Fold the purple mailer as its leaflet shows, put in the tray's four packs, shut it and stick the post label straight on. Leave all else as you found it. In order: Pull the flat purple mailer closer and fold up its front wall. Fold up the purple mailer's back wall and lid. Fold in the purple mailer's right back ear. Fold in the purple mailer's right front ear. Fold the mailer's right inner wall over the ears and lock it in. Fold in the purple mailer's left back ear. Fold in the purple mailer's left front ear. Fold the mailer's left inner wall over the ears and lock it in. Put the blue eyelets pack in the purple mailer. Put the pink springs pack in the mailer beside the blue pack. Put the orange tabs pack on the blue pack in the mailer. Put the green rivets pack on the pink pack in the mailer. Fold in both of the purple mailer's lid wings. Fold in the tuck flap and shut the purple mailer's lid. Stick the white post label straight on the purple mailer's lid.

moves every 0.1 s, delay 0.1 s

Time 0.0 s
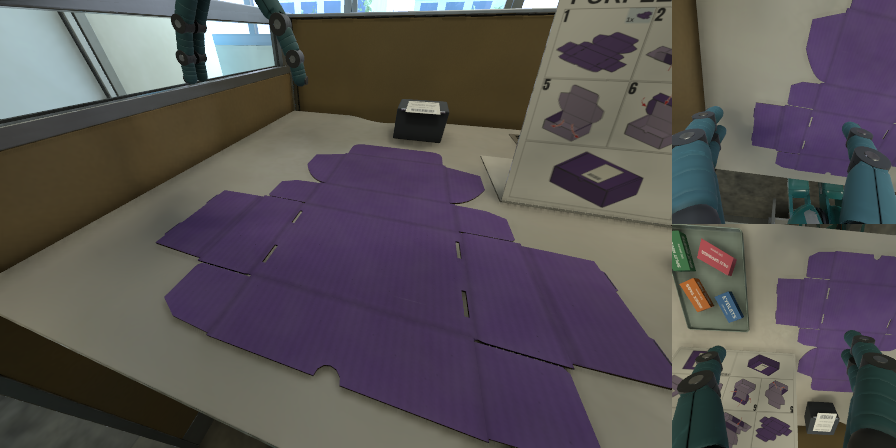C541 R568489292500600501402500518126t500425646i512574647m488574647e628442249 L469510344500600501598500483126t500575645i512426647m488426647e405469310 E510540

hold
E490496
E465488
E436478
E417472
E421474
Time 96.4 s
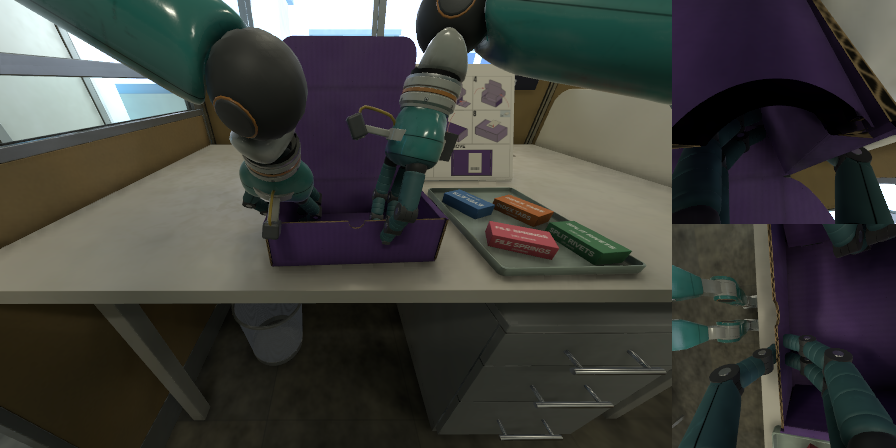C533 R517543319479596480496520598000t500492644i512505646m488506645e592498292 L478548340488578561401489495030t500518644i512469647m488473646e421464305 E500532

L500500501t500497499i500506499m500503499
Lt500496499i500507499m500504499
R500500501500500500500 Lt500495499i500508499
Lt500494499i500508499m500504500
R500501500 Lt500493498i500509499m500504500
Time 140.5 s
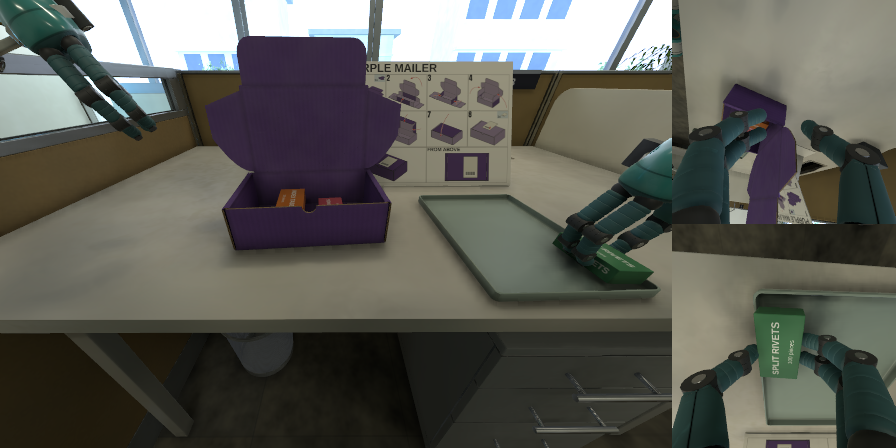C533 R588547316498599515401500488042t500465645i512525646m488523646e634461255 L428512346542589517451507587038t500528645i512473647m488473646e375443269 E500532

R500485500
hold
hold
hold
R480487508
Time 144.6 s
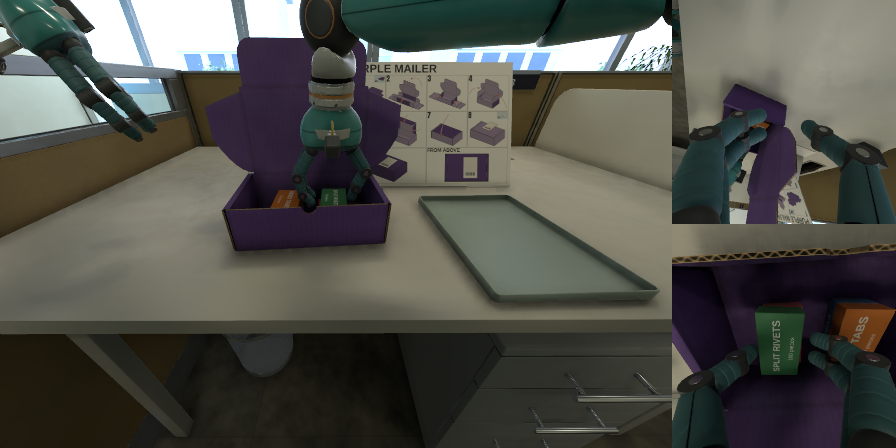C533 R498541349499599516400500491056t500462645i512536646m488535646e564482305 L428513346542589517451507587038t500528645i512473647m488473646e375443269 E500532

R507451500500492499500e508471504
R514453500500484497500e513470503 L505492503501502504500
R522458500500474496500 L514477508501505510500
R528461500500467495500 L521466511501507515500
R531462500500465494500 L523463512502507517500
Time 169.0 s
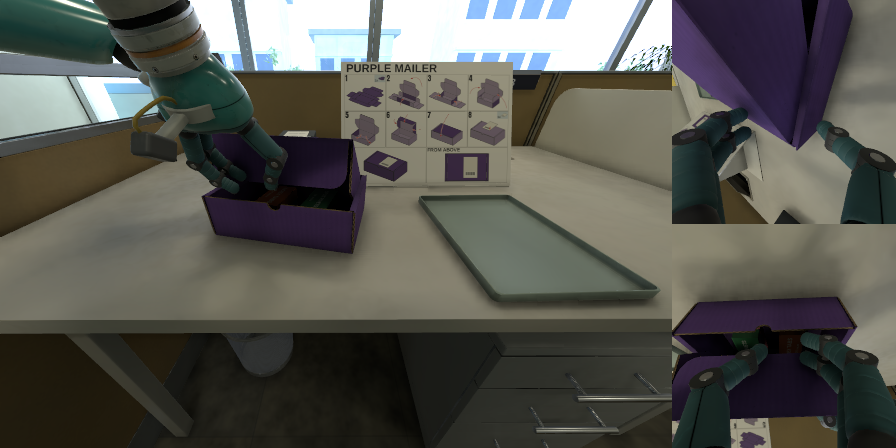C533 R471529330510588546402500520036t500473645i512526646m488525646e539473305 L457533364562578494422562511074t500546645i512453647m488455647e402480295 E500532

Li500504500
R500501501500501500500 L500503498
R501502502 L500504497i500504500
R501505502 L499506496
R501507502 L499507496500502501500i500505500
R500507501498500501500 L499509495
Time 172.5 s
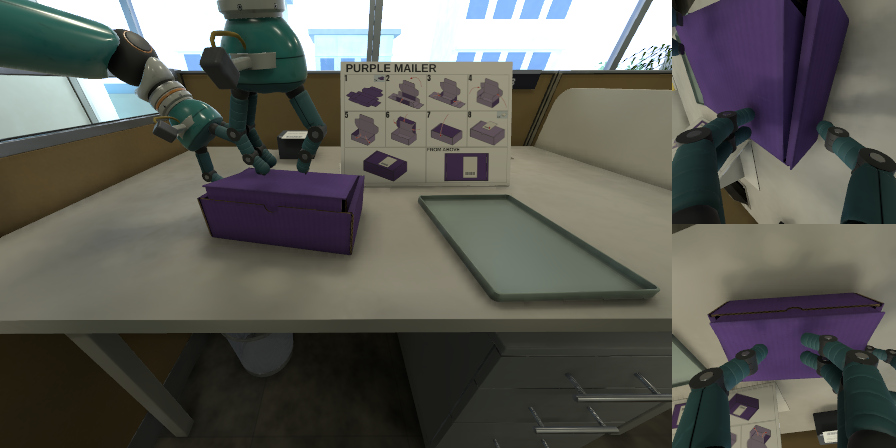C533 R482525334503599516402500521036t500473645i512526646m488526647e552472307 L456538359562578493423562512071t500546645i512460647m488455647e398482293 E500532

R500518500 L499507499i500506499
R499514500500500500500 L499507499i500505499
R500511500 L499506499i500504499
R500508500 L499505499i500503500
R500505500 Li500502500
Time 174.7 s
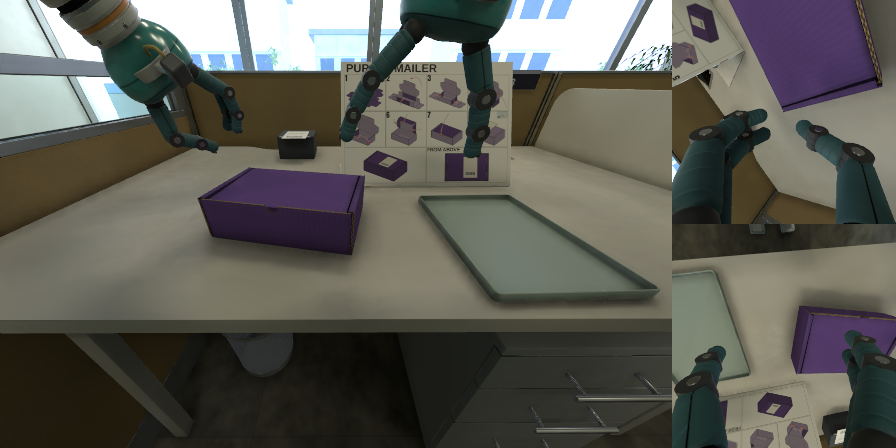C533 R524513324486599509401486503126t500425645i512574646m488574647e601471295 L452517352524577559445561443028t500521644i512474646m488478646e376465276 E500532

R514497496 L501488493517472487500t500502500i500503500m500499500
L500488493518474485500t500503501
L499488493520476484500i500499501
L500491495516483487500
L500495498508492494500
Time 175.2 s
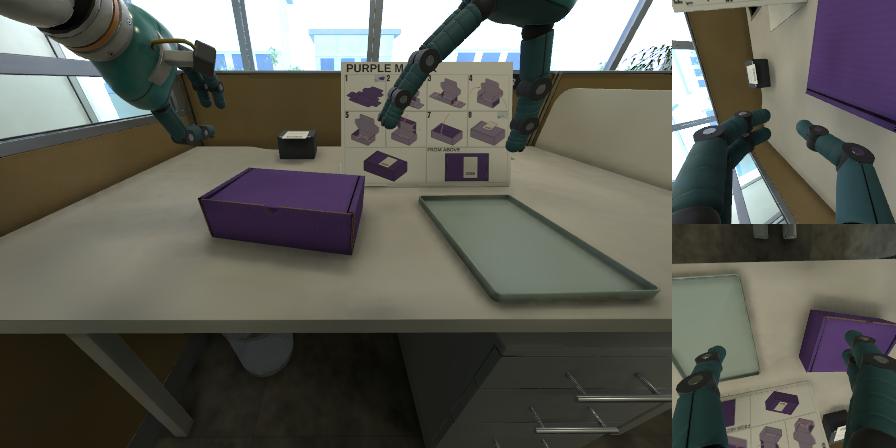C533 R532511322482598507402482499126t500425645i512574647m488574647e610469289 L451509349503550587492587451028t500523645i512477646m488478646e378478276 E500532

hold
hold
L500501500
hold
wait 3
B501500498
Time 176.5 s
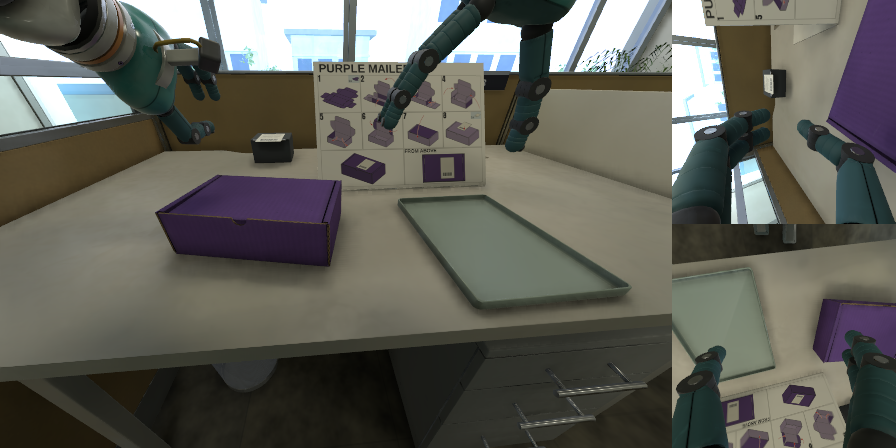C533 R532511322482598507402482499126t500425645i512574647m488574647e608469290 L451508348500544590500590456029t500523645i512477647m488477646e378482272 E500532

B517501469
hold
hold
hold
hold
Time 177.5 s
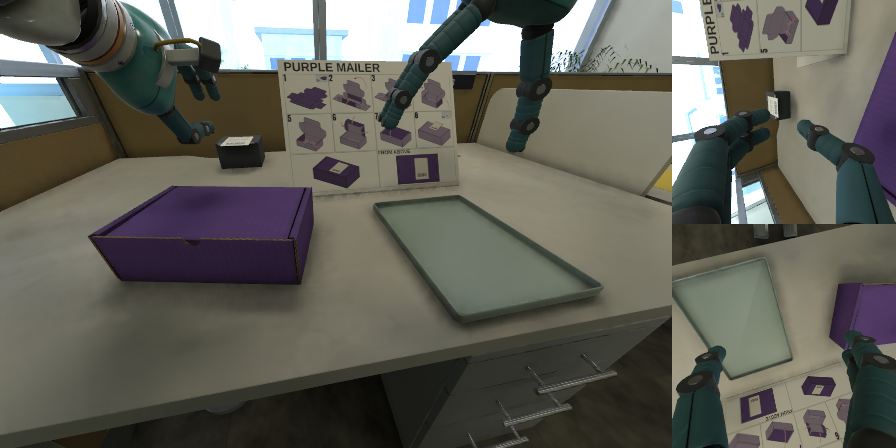C533 R532511322482598507402482499126t500425645i512574647m488574647e610469289 L451508348500544590500590456029t500523646i512477647m488477646e379482276 E500532

L494507519500498500500
L487514537501496500500
L485517543501496500500
L485516543501496500500e509506507
L485516543502496500500e511506509
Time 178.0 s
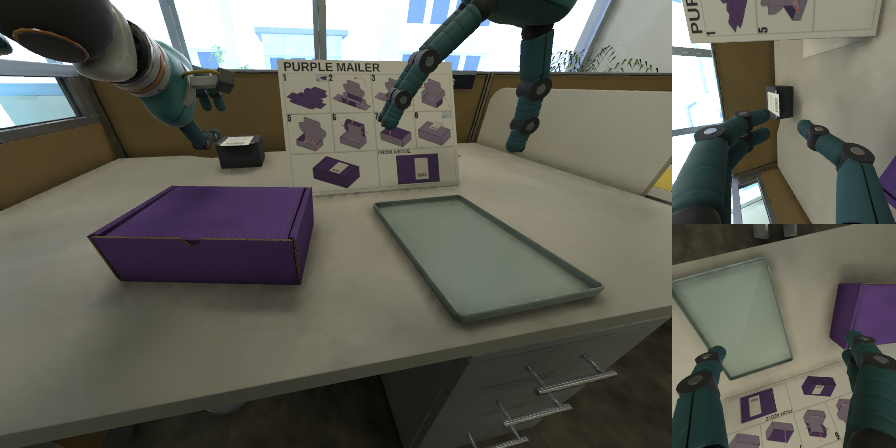C533 R532511322482598507402482499126t500425645i512574647m488574647e610469289 L446514363495543590503590457029t500523646i512477647m488477646e381485278 E500532

L486516543502496501500e513508510
L485517543502496501500e515509511
L485515543502496500500e516508512
L485517543502496500500e519510513
L486516542502496500500e522509514
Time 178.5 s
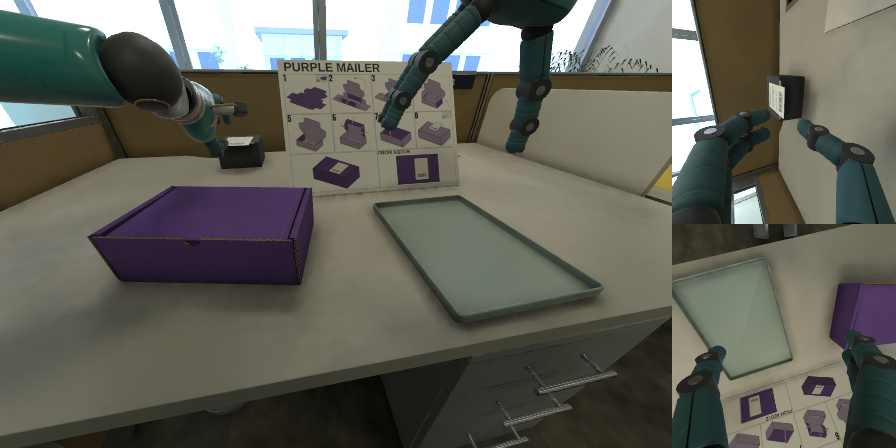C533 R532511322482598507402482499126t500425645i512574647m488574647e610469289 L437522387487540591505592461029t500523646i512477647m488477646e389489284 E500532

L488513538502497500500
L490511531501498500500
L494506517501498500500
L498502505
hold
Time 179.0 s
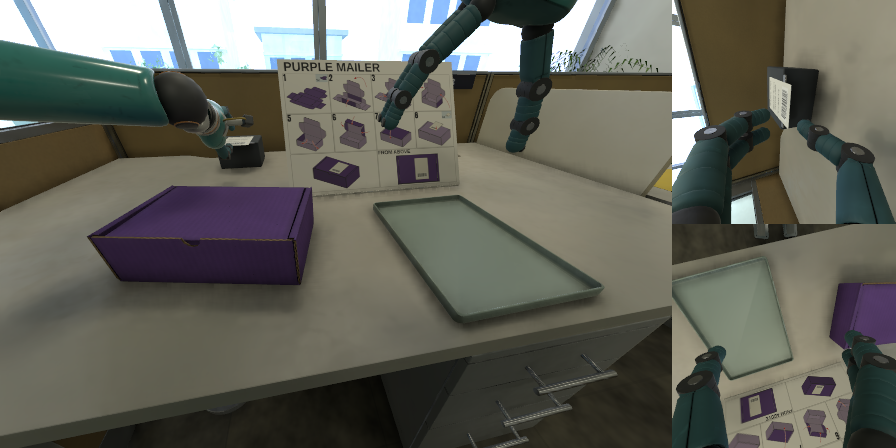C533 R532511322482598507402482499126t500425645i512574647m488574647e610469289 L432528403482538591507593463029t500523646i512477647m488477646e399493290 E500532

L500500500
L500501502501500500500
L498508510505500501500
L496516517510500502500
L495518522511501502500
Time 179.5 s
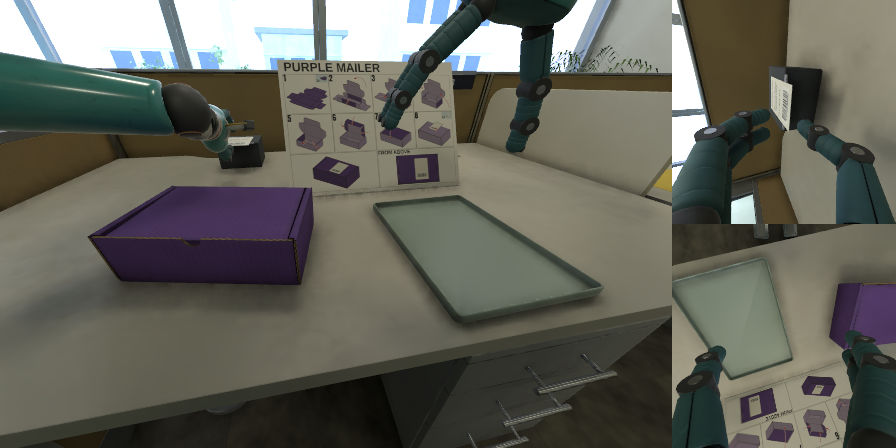C533 R532511322482598507402482499126t500425645i512574647m488574647e610469289 L431531406482533593506595468029t500523646i512477647m488477646e401495290 E500532

L495515524509501502500
L495510523506500501500
L497505519
L498501511
hold
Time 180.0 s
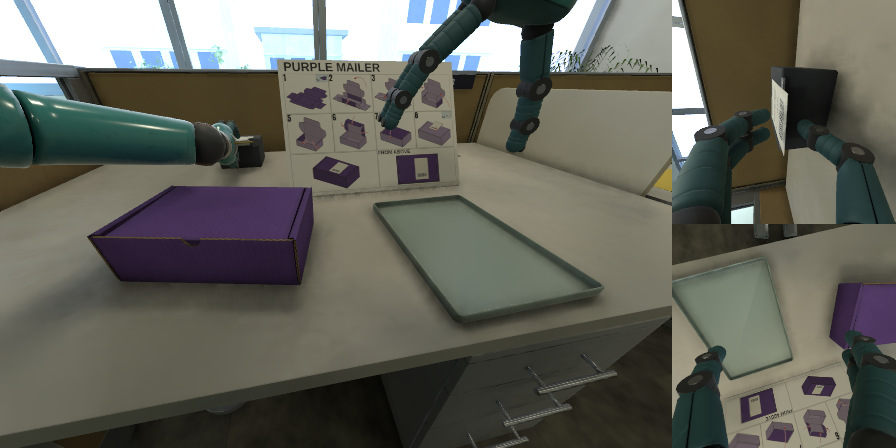C533 R532511322482598507402482499126t500425645i512574647m488574647e609469289 L428536417482521596504598479029t500523646i512477647m488477646e415501293 E500532

L500500500
hold
hold
hold
L500499500
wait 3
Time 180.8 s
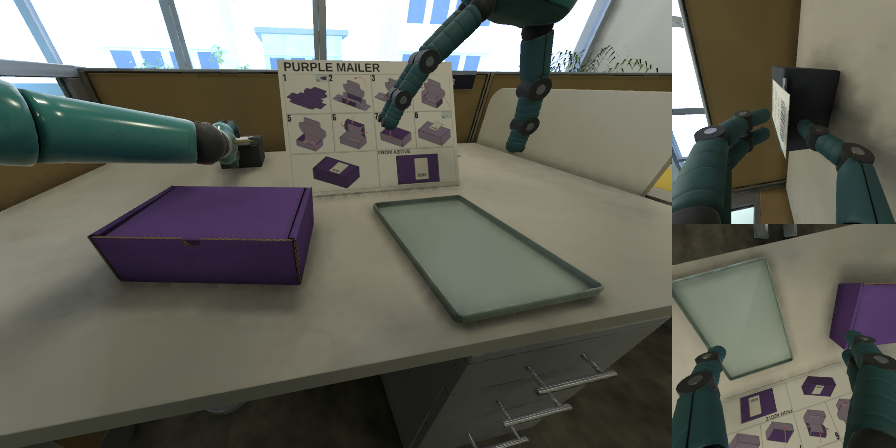C533 R532511322482598507402482499126t500425645i512574647m488574647e610469289 L428536418482521596504598479029t500523646i512477647m488477646e416501294 E500532

Lt500495500i500505500m500504501
hold
Lt500495500i500506500m500504500
Lt500495500i500506500m500506500
Lt500495500i500506500m500506500
Lt500495500i500506500
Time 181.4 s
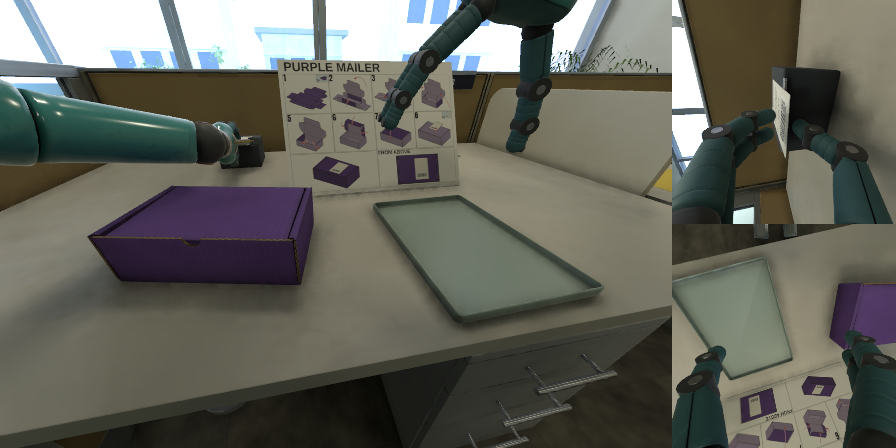C533 R532511322482598507402482499126t500425645i512574647m488574647e610469289 L428536418482521596504598479017t500517646i512484647m488482647e416501294 E500532

Lt500495500i500506500m500506500
Lt500495500i500506500m500506500
Lt500495500i500506500m500506500
Lt500495500i500506500m500506500
Lt500495500m500506500
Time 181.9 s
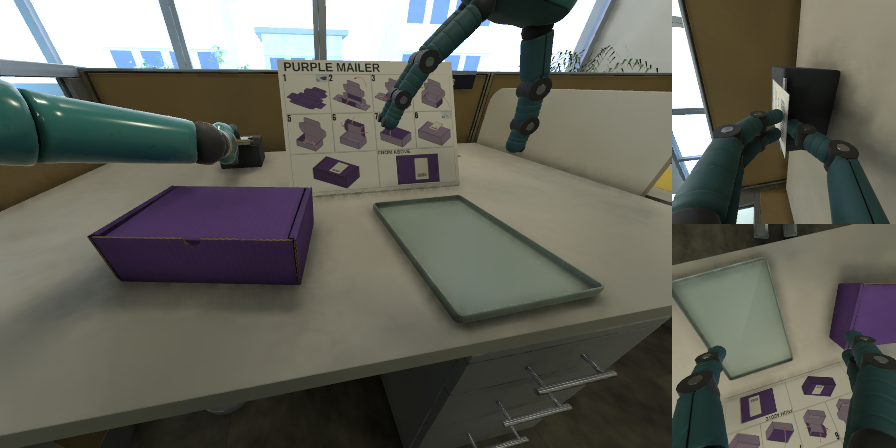C533 R532511322482598507402482499126t500425645i512574647m488574647e610469289 L428536418482521596504598479001t500510646i512492647m488490647e416501294 E500532

Lt500495498i500505498m500504498
Lt500487493i500511494m500510495
Lt500479487i500518490m500516491
L500495499t500478486i500519489m500517490
L501485495t500477486i500520489m500518490e485492499
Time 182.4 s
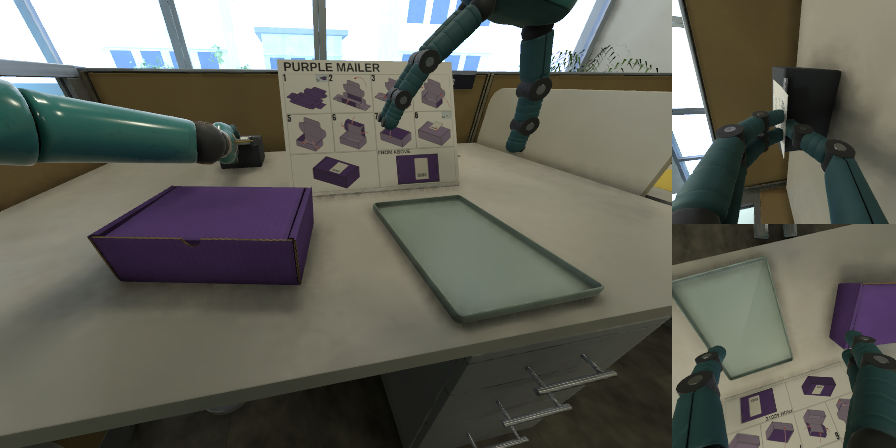C533 R532511322482598507402482499126t500425645i512574647m488574647e610469289 L428536418482521596504598479000t500506645i512494647m488494646e417501294 E500532

L502478491t500478487m500518491e478489497
L502475489i500520490
L503476483
L505476471499500500500
L507476462497500500500e465487485
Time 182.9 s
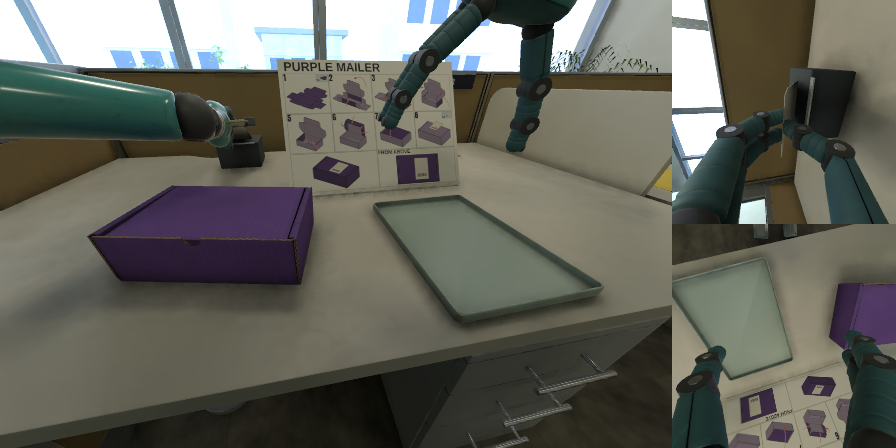C533 R532511322482598507402482499126t500425645i512574647m488574647e610469289 L430523411482521596504598479000t500506644i512494646m488494646e406496292 E500532

L509475460496501500500e469484486
L510474461496502500500e473483487
L511472462496502499500e476482489
L512472464496503499500e480481491
L513471465496504500500
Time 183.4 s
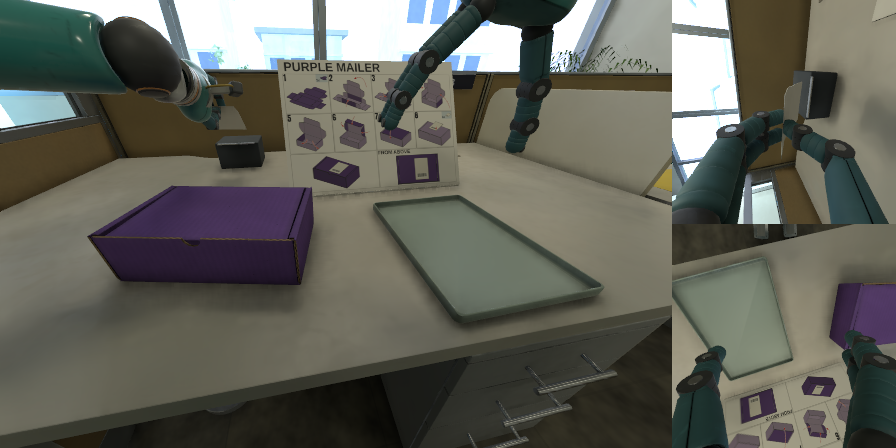C533 R532511322482598507402482499126t500425645i512574647m488574647e610469289 L435509389485528595504596472000t500506644i512495646m488494646e390488284 E500532

L513470464495504500500
L513471465495503499500
L512470465495503499500
L513469465495504499500e490476495
L513469464496504499500e492475496
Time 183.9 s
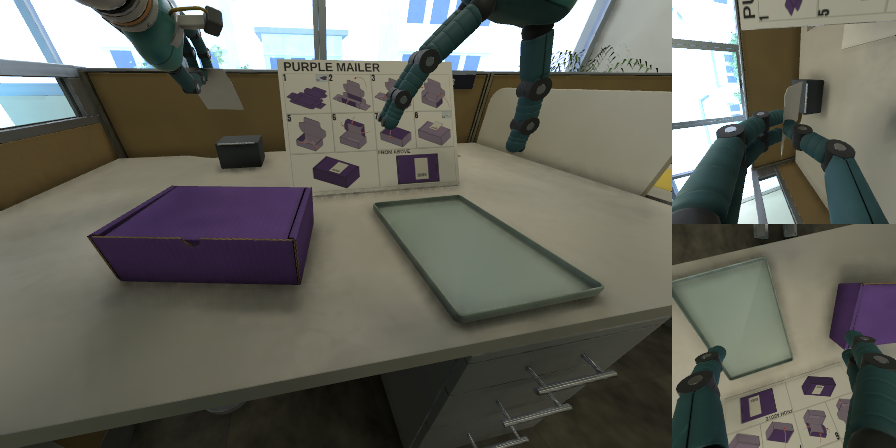C533 R532511322482598507402482499126t500425645i512574647m488574647e610469289 L443494369492537593502593463000t500506644i512495646m488494646e382478280 E500532

L513470465496504499500
L512472467496504500500
L511474469496504500500
L508481477497503499500
L504491490
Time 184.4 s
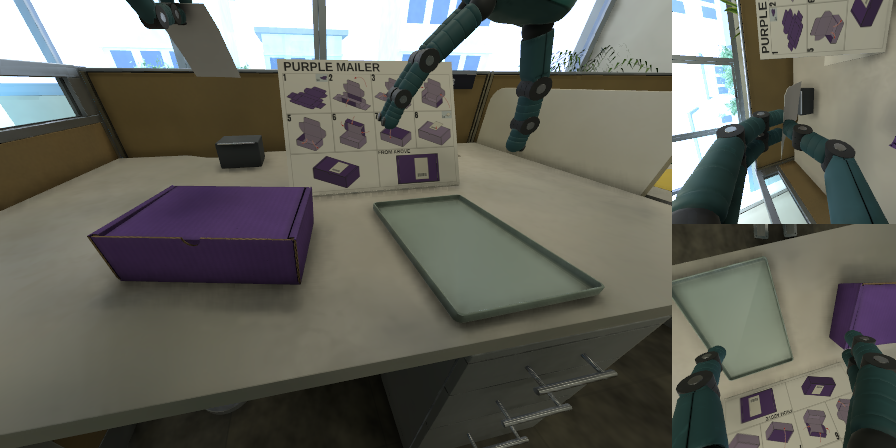C533 R532510322482598507402482499126t500425645i512574647m488574647e610469289 L449479350500543590500590457000t500506644i512495646m488494646e378466278 E500532

hold
hold
L500500501
hold
B499500501
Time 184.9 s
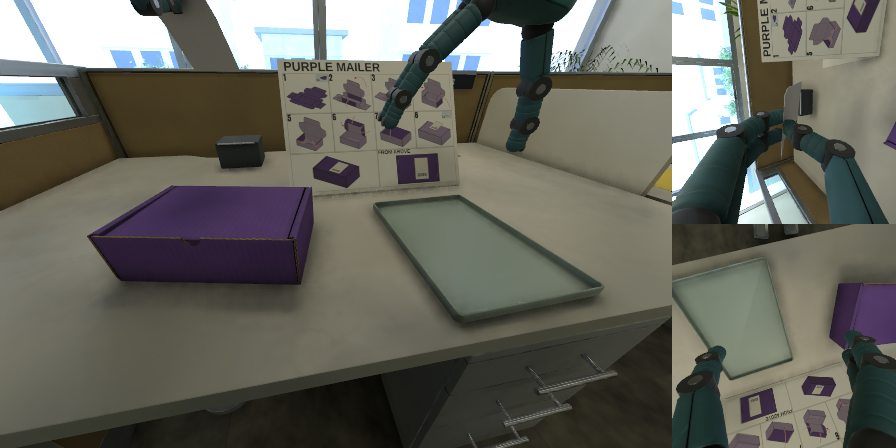C533 R532510322482598507402482499126t500425645i512574647m488574647e610469289 L450478349500544590500590456000t500506644i512495646m488494646e378465278 E500532

B492500511
B480500529
B469500545
B463501552
B466501547
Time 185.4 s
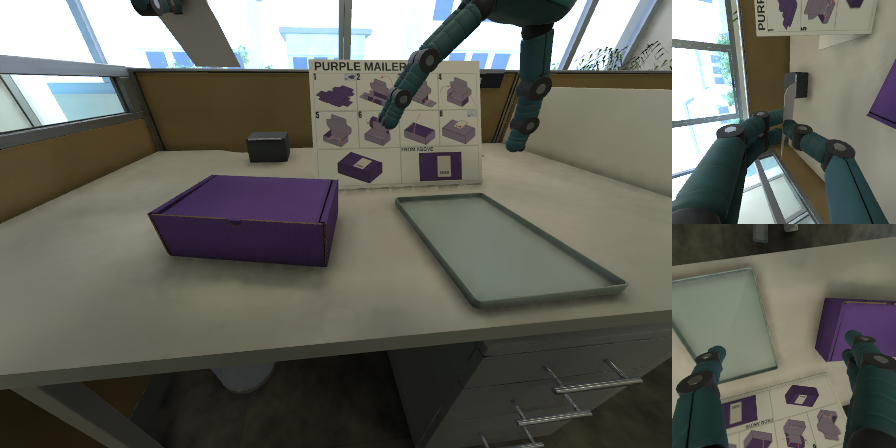C533 R532510322482598507402482499126t500425645i512574647m488574647e611469289 L450478349500544590500590456000t500506644i512495646m488494646e380465283 E500532

B476500534
B490500515
hold
hold
hold
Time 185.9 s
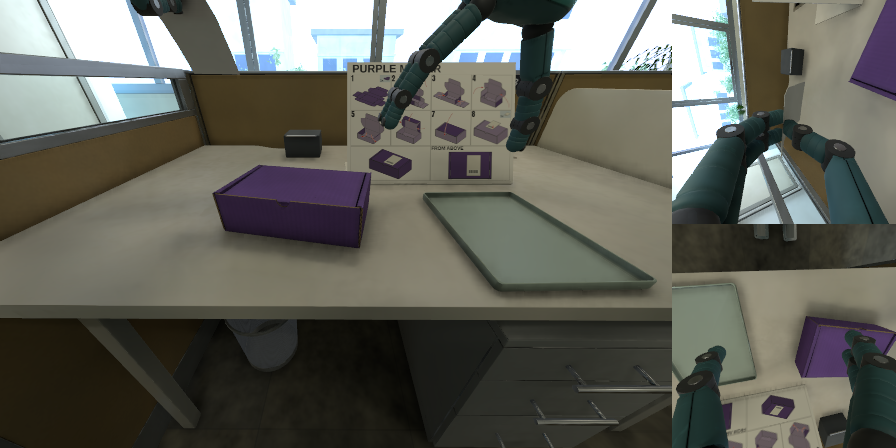C533 R532511322482598507402482499126t500425645i512574647m488574647e609469289 L450478349500544590500590456000t500506644i512495646m488494646e378465278 E500532

Lt500479488i500521489
hold
hold
hold
R492505514499502501500 L514516497501502500500
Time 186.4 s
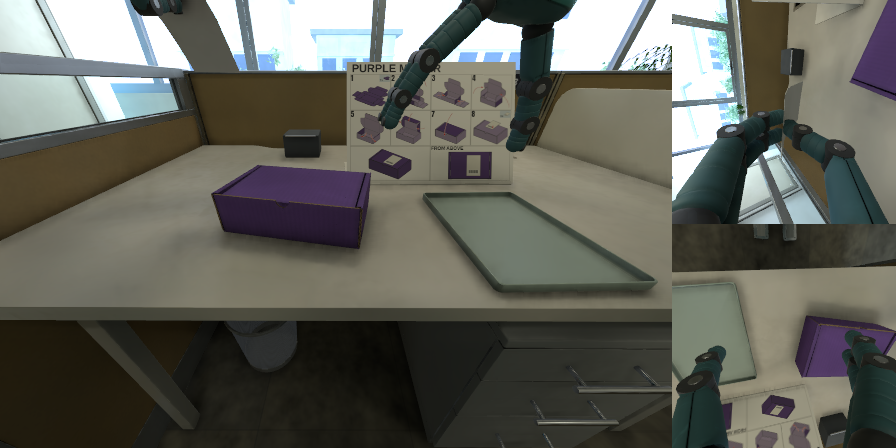C533 R532510322482598507402482499126t500425645i512574647m488574647e610469289 L450478349500544590500590456000t500506644i512495646m488494646e378465278 E500532

R484510528499504502500 L529532494502505500500
R481512533499505503500 L534539494502506500500
R482511533499506503500 L534538493503506499500
R482511533499506503500 L534538492503506499500e519531510
R481512533499505503500 L534538492503506500500e521530509
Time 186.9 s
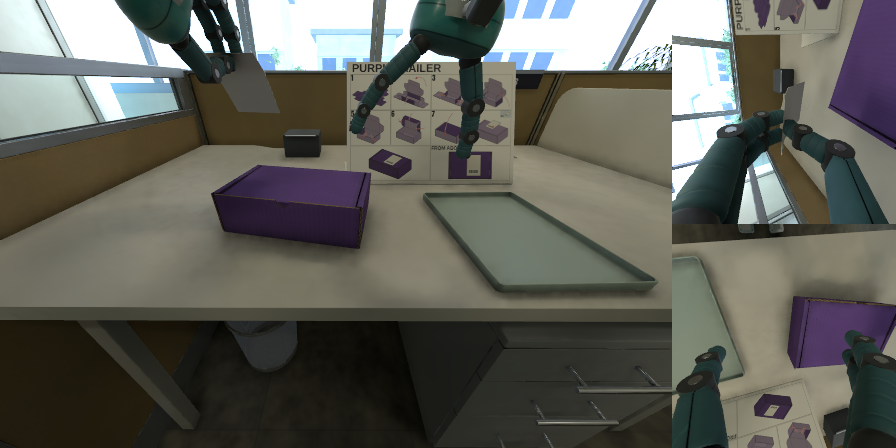C533 R524516337479598506403478508126t500425645i512574647m488574647e600473295 L466495346509540591497592460000t500506644i512495646m488494646e386478284 E500532

R481512532499505503500 L534537493503506500500e522531507
R482512533499505503500 L533538493503506500500e522532504
R482511533499505503500 L530535494503505500500e520529501
R483510530499505503500 L525533494502504499500e517526499
R490506518 L514526496
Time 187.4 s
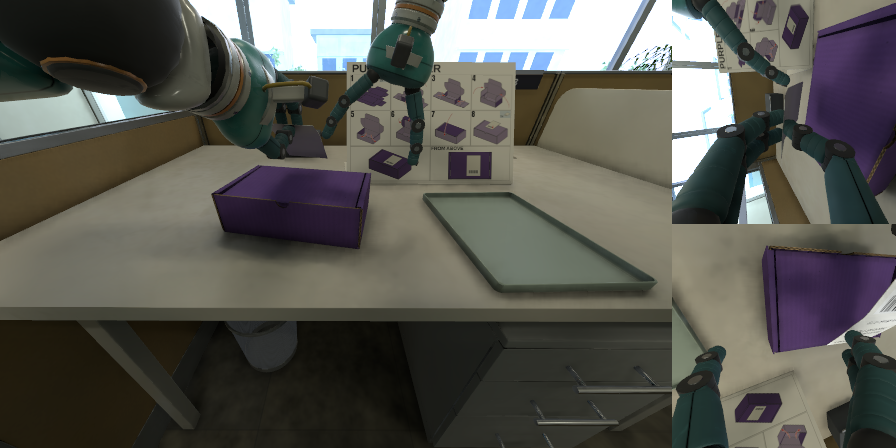C533 R514522355474596505405473518126t500425645i512574647m488574647e585477302 L483515343518535592493594466000t500506644i512495646m488494646e397495287 E500532

L505520497500501500500
R500499501 L501515496497501501500
L499512495495500501500
R500501500500501500500 L498507497497500501500
hold
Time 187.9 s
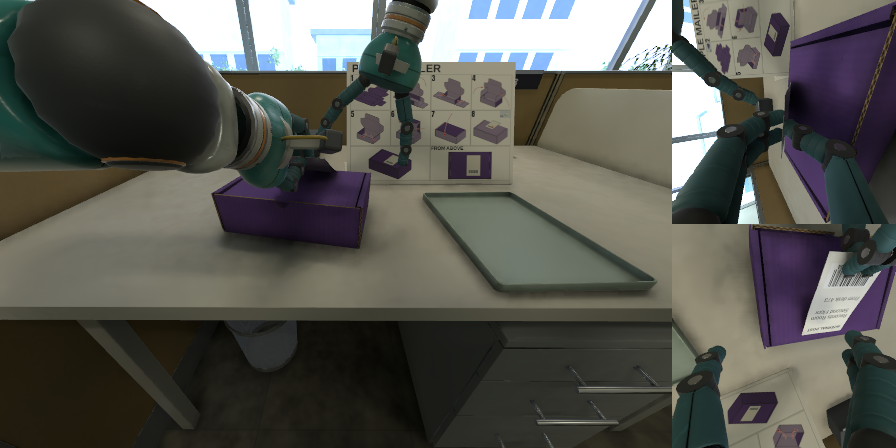C533 R512523358473596506406473519126t500425645i512574647m488574647e581477303 L486524340519539590492592462000t500506644i512495646m488494646e400502286 E500532

L500500500
hold
hold
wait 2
L500500501
hold
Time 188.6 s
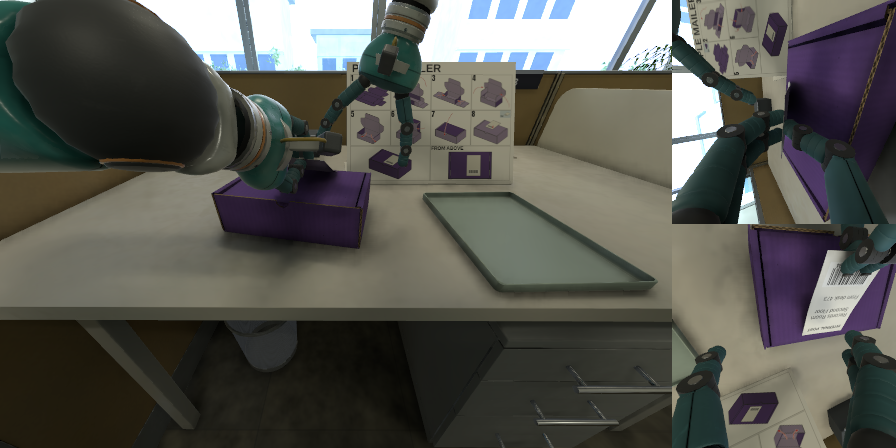C533 R512523358473596506406473520126t500425645i512574647m488574647e581477303 L486524340519539590492592462000t500506644i512495646m488494646e400502286 E500532

hold
hold
R498505497 L500501495498499498500
R496510493 L501502492496499497500
R495512491500499500500 L501504493494499499500
R496512493 L500504496492500501500e502493505
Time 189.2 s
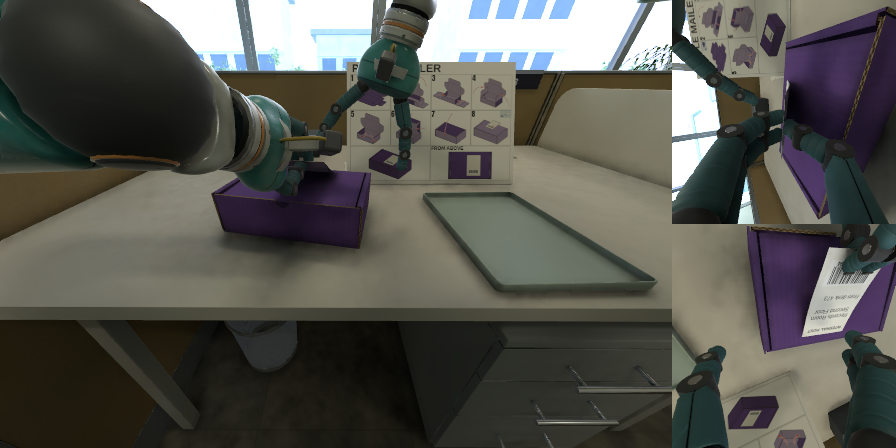C533 R511525356473596506406473520126t500425645i512574647m488574647e581478303 L486525339519541589494591459000t500506644i512495646m488494646e400502285 E500532

R496514495 L500505498491500502500
R497516497 L499505499492500502500
R497517497
R497517497
R497515499
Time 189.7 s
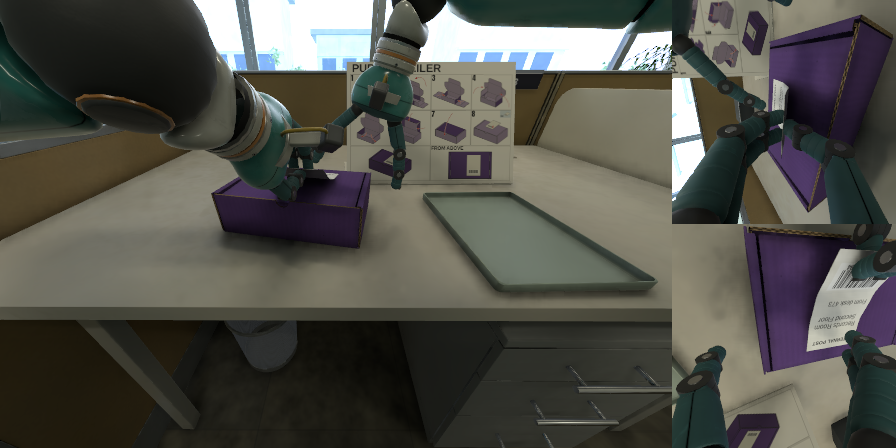C533 R509533354473596506406473519126t500425645i512574647m488574647e581483302 L486527337518553583492585448000t500506644i512495646m488494646e401500287 E500532

R499513500
R500511500
R500511500
R500510500 L500500500499500500500
R501511500
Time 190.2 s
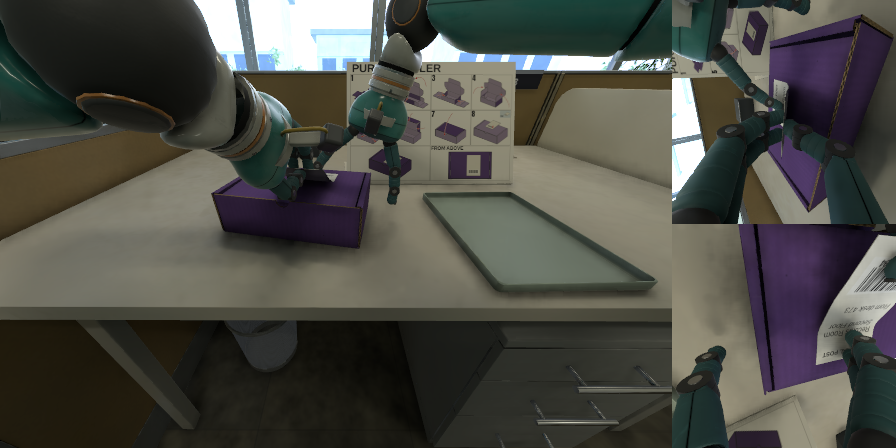C533 R508540354473596506406472519126t500425645i512575646m488575646e580486301 L486527338518552583492585448000t500506644i512495646m488494646e401500287 E500532

R500512500i500498501m500497501
R500513500m500495502
Ri500495502m500494502
Rm500492503 Lt500480489i500521488
Ri500493503m500491504 L500500500
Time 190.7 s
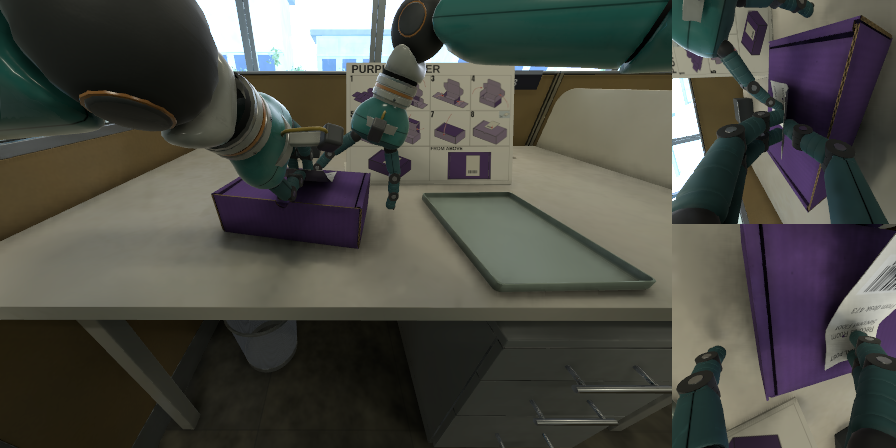C533 R509542354469595507407468518126t500425645i512578645m488579644e582488300 L486528338518553583492585447000t500506644i512495646m488494646e400500287 E500532

Ri500492503m500490504
Ri500492504 Lt500484492i500516492m500513494
Ri500491504m500489505 Lt500494497i500506497m500505498
Ri500491504m500489505 Lt500501500i500499500m500499500
Ri500490504m500488505 Lt500502500i500498500m500498500
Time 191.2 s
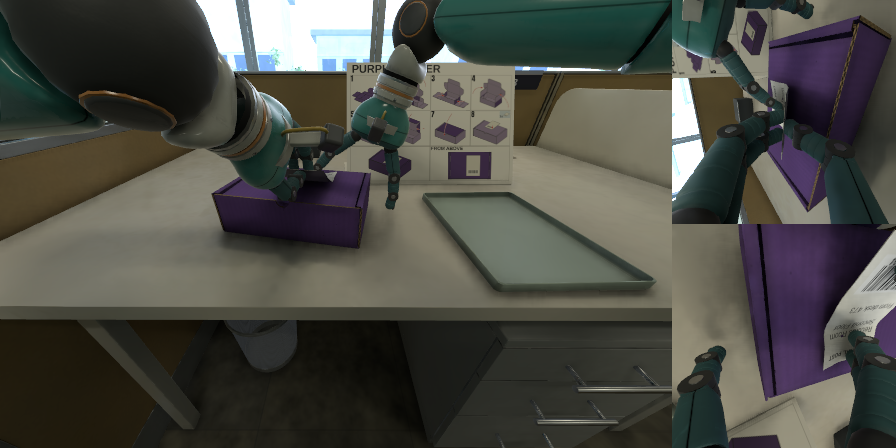C533 R508541354468595507407468518126t500425645i512577645m488577645e582489300 L486528338518553583492585447000t500507645i512494647m488494646e401500287 E500532

Rm500488505 Lt500503500i500497500m500497500
Ri500490504m500487505 Lt500504500i500496500m500496500
Ri500490504 Lt500510500i500490500m500491500
Ri500490504m500487505 Lt500511500
Ri500489504m500487505 Lt500511500
